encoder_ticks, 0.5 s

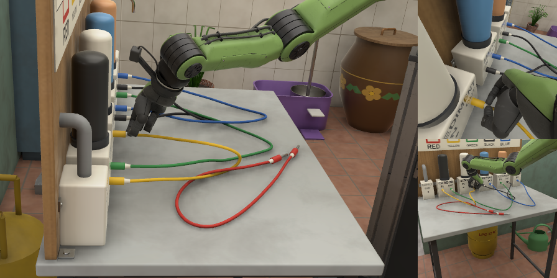R joints 38 38 48 -89 136, 514 -619 823, 44 -22 -87, -82 -49 -29, 0, tips 16 37 106, 18 55 110, 6 44 63, -10 42 56. Torso joints 679. Base. Camera 1448 -98 1317, -85 -32 -41, -38 92 9
2480,2485,2597,1037,3595,0,16,37,106,18,55,110,6,44,63,-10,42,56,679,0,0,2048

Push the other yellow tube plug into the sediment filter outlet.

2468,2486,2617,1026,3593,0,20,54,96,22,38,97,6,45,63,-10,43,56,679,0,0,2048
